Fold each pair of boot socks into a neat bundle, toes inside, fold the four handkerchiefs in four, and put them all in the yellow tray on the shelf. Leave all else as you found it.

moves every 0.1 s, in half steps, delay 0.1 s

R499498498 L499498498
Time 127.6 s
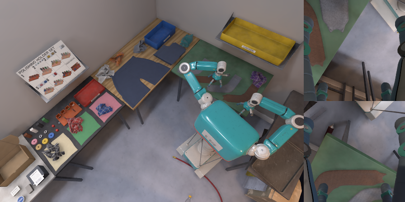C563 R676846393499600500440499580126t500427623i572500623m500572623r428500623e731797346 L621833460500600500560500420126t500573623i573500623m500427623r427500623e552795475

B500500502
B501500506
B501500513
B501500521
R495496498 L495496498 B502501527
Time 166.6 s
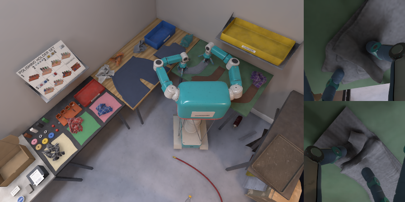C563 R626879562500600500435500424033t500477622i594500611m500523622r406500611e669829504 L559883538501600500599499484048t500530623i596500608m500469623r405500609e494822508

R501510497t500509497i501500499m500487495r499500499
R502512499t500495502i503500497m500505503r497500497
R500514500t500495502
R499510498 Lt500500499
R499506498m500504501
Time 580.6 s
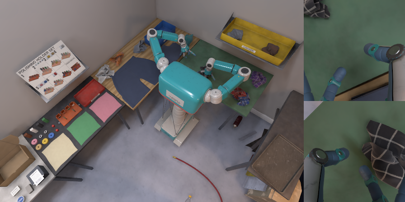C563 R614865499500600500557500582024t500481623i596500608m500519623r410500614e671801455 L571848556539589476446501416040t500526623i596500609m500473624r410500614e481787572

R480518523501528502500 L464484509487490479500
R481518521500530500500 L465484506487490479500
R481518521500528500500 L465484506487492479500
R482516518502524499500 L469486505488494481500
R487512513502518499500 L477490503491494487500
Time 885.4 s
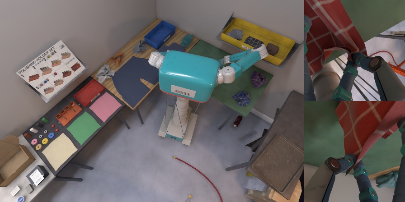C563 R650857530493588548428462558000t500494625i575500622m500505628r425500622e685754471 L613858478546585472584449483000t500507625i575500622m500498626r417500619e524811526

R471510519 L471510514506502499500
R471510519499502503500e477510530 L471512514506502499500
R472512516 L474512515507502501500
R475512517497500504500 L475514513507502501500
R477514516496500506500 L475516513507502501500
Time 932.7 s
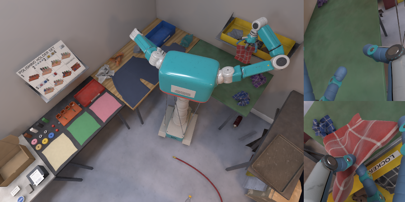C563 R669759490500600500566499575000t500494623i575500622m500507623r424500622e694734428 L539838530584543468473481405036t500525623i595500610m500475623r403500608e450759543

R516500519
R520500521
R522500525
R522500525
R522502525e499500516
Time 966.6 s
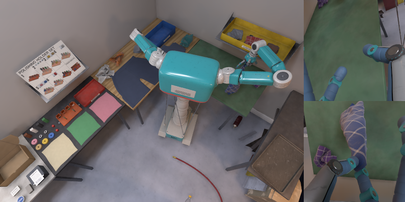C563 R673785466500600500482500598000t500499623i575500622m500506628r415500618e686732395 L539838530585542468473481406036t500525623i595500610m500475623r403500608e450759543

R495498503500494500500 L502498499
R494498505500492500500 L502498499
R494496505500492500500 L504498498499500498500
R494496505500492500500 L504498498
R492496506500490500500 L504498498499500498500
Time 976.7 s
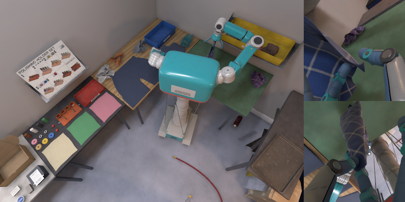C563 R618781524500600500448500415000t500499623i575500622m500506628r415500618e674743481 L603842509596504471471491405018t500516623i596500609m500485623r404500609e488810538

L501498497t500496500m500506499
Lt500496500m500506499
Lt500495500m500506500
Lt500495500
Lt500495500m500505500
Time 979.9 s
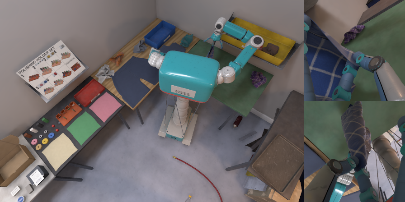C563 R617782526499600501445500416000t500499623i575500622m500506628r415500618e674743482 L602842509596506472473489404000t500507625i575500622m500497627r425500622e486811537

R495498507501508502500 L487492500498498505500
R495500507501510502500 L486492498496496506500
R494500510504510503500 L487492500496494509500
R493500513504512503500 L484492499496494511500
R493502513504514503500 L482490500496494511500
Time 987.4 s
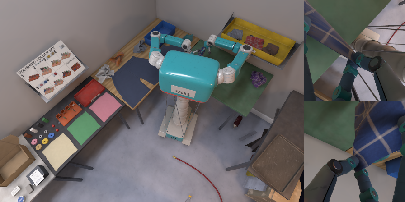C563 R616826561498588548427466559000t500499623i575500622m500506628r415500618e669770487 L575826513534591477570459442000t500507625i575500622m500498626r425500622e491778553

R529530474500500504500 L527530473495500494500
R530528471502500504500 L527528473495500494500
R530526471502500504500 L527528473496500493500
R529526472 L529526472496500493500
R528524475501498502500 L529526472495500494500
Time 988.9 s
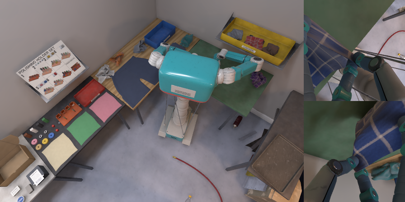C563 R641849540495587548428463558000t500499623i575500622m500506628r415500618e688779463 L600849492545583467564444447000t500507625i575500622m500498626r425500622e510801541

R532516470 L531514469498500496500
R532512470 L532512470
R532510470 L534512469
R532510470 L533510468
R533510468 L533510468
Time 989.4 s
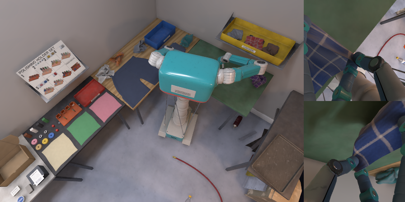C563 R650853533495587548428463558000t500499623i575500622m500506628r415500618e692779454 L609854484546582466563443448000t500507625i575500622m500498626r425500622e519805534

R535510467 L534508469
R536508469 L534508469
R534508469 L535506467
R534506469499500503500 L535506467
R534504469 L533504468
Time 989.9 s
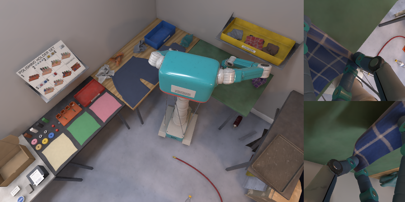C563 R659857524495587548428463558000t500499623i575500622m500506628r415500618e695777444 L618856476546582466563443448000t500507625i575500622m500498626r425500622e529807527

R531502473 L529502472
R524502477 L522500478
R514500484 L515500486
R509498491 L509498491
R504498496 L504498496
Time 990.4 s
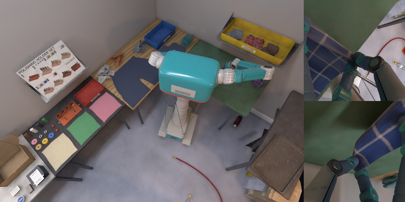C563 R666858519494587548428463558000t500499623i575500622m500506628r415500618e697774437 L624858470546582466563443448000t500507625i575500622m500498626r425500622e536807520

hold
hold
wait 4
R498496501
hold
hold
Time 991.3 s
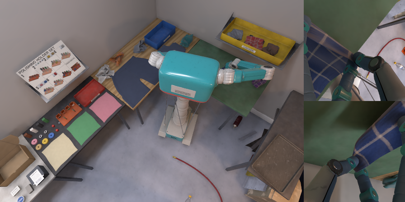C563 R666858518494587548428463558000t500499623i575500622m500506628r415500618e697773437 L625858470546582466563443448000t500507625i575500622m500498626r425500622e536807520

hold
R498498501 L497496499
R495496503501500497500 L495496503
R488494508500500496500 L492494506
R483494511499502494500 L487494509
R478494518499502494500 L481494512
R472496521498500492500 L477494516
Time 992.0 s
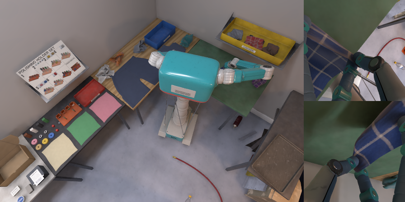C563 R664857520497588548427465559000t500499623i575500622m500506628r415500618e697775439 L623857471546582466563443448000t500507625i575500622m500498626r425500622e535807522

R471496522498500492500 L475494517500502500500
R471496522498500492500 L474496520
R471496522498500492500e487510540 L473498518
R471496522498500492500 L473498518499500503500
R471498522498500492500 L472498521
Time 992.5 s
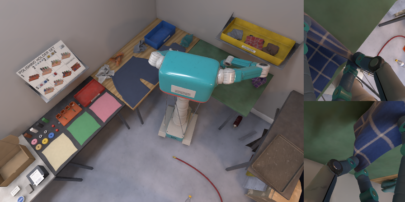C563 R657857526503589546425471560000t500499623i575500622m500506628r415500618e694779448 L617856476546582466563443447000t500507625i575500622m500498626r425500622e528807527

R472500521496500493500 L474498520501502502500
R471502522496500493500 L471502519
R471504522496500496500 L470504520
R471506522496500496500 L470506520498502501500
R471508522497500495500 L471508519
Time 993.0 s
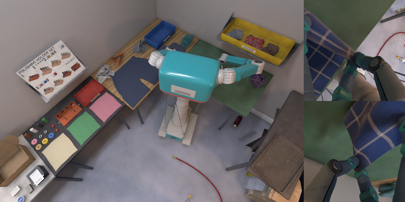C563 R649858532508590543423478560000t500499623i575500622m500506628r415500618e689782459 L609857482545583466563444447000t500507625i575500622m500498626r425500622e521807532

R472510521497500495500 L471510519
R472510521496500496500 L471510519501502502500
R474510520494500496500 L473510518
R476512519492500497500 L476512519
R476516519491500500500 L475516517
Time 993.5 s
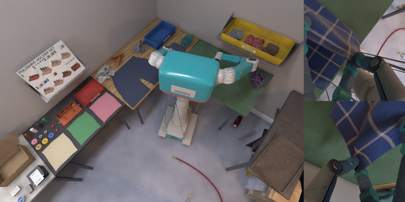C563 R642861538511592539423484561000t500499623i575500622m500506628r415500618e682786468 L602860488543583465563444446000t500507625i575500622m500498626r425500622e514807536

R476518519491500500500 L475520517499502503500
R478520518489500501500 L475522517
R479522517489500501500 L477522516
R479524517489498501500 L477524516
R480522514489498501500 L479526515501502502500
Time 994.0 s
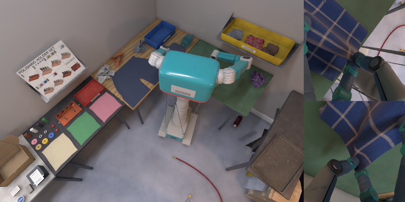C563 R636867543511595530423489563000t500500623i575500622m500507628r415500618e674790476 L596866493542583464563445446000t500507625i575500622m500498626r425500622e507808537

R482522513487500502500 L480524514
R484522513485500505500 L484524513
R486520512483500506500 L485524510
R488520511483500506500 L485522510
R491518509485500505500 L488518508
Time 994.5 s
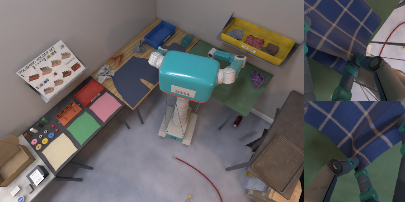C563 R631873546507598518423494563000t500500623i575500622m500507628r415500618e665793483 L591873496541584464563445445000t500507625i575500622m500498626r425500622e503809537

R493514508488500504500 L491516504
R496508504493500504500 L494510501
R496502500496500502500 L496506500
R499500498
hold
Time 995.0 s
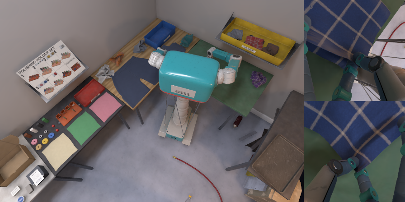C563 R629878548503600507423498564000t500500623i575500622m500507628r415500618e659795486 L589878498541584464563445445000t500507625i575500622m500498626r425500622e501811536

hold
hold
R499500498497500499500 L499500498
R497506499495500498500 L497504499
R496512500492498497500 L496510500
R496514500490498498500 L496514500
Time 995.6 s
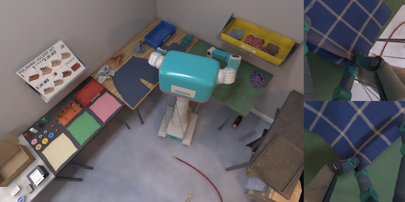C563 R629879548504600505423499564000t500500623i575500622m500507628r415500618e657796487 L588878498541584464563445445000t500507625i575500622m500498626r425500622e501811536

R497512499492500497500 L497512499
R497508499495500498500 L498508501
hold
hold
hold
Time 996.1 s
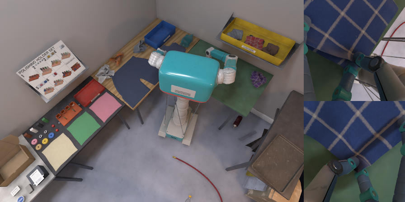C563 R628882548505600499422504563000t500500623i575500622m500507628r415500618e652798489 L588882499541584464563445445000t500507625i575500622m500498626r425500622e501812535

Rt500508494i502500499m500477487r499500499 Lt500486492i502500499m500520489r498500499
Rt500498498i509500495m500493495r496500497 Lt500496495i509500496m500506495r490500495
Rt500488500i517500490m500506495r493500495 Lt500508498i515500491m500489499r487500493
Rt500483501m500512495r492500494 Lt500512499i514500491m500484498r483500489
Rt500482502i510500493m500514496 Lt500512499i511500492m500478498r487500491
Rt500490501i507500494m500511499 L499498498t500507500m500488498
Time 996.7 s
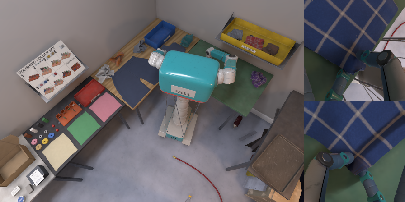C563 R628882548505600499422504563012t500486622i590500613m500512623r410500614e652798489 L588881499541584464563445445013t500515623i589500614m500489624r409500613e501812535

Rt500497500i505500496m500505500r497500497 Lt500502500i504500497m500495499
Rt500501500m500501501r497500497 Li503500498r499500499
Rr496500497 Lt500499500
Rr497500497 Li502500499
Lr499500499
Rr497500497 Lm500500501
Rr497500498
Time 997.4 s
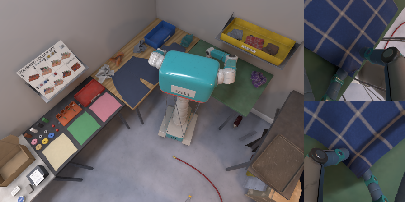C563 R628882548505600499422504563025t500481623i596500608m500519623r409500613e652797489 L588881499541584464563445445024t500519623i596500609m500481623r405500610e501812535

R498498501 L498496501
R494498505r497500497 L493494504
R489496510r496500496 L489494505
R486494512 L486494507
R481492516 L481492512
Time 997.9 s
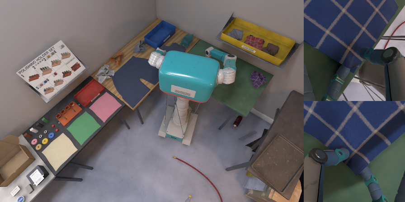C563 R627882550505600499422504563024t500481623i596500608m500519623r406500610e650798489 L586881500541584464563445445024t500519623i595500609m500481624r405500610e499812536

R479490517 L478490513
R476488519 L477486512
R480486514 L477484512
R486484507502502499500 L478482509
R490484498504504498500 L479482508
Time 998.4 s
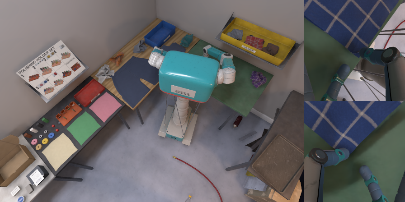C563 R622880554505600499422505563024t500481623i596500608m500519623r404500608e643797493 L581878503541584464563445445024t500519623i595500609m500481624r405500610e493809538

R494484492504506498500e520488499 L481480507
R495482489504506500500e526486498 L482478505
R493480486506506499500 L482476505
R490478480506506499500 L481474503
R489478479504506500500 L481474503
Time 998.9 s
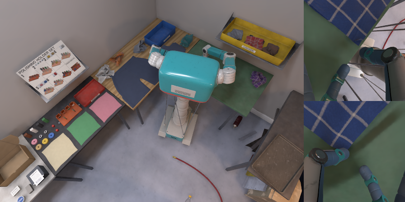C563 R619876552506600503426503567024t500481623i596500608m500519623r404500608e648794492 L575873505541584464563445445024t500519623i595500609m500481624r405500610e488806541

R490478476504506500500 L483472502
R489476474504506500500 L487470500
R490476471504506500500 L488472499
R492480475504506498500 L490476498
R495484480502504499500 L492482497
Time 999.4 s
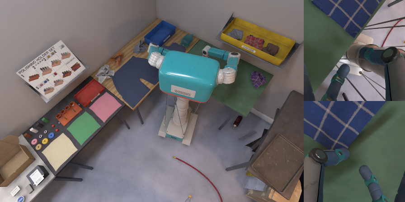C563 R617870546507600507430500571024t500481623i596500608m500519623r404500608e656792490 L572866506541584464563446445024t500519623i595500609m500481624r405500610e483802543

R495488487 L495488498
L497492499
R498496496 L499494498
hold
hold
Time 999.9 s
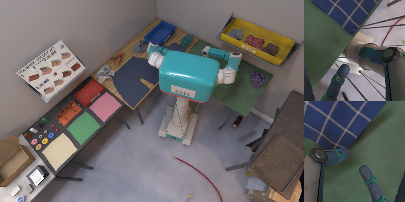C563 R616868544507599508431500572024t500481623i596500608m500519623r404500608e658791489 L571864506541584464563446445024t500519623i595500609m500481624r405500610e482800544

hold
R500498496500504500500t500492500m500508500 L497496499502502499500t500504500m500496500
R501496493500508500500t500489500m500511500 L496492500503502496500
R503494487501512502500 L491488504506504490500
R502494481501518502500 L486484507509506487500
R503494474501524502500 L481478507512510483500
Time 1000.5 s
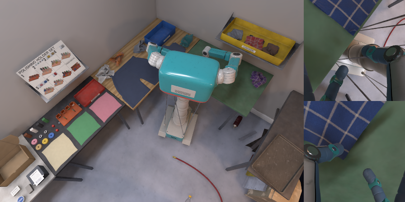C563 R616868542507599507436499577044t500471623i596500608m500528623r404500608e659791488 L569862507544583466559445441031t500523623i595500609m500478624r405500610e480800544

R503494471499528503500 L480474510514512479500
R503494471499532503500 L481474512517512476500
R503494471499534503500 L481474512517512476500e456480497
R503496471499534503500 L480476510515512477500
R502496472501532502500 L483478511516512478500
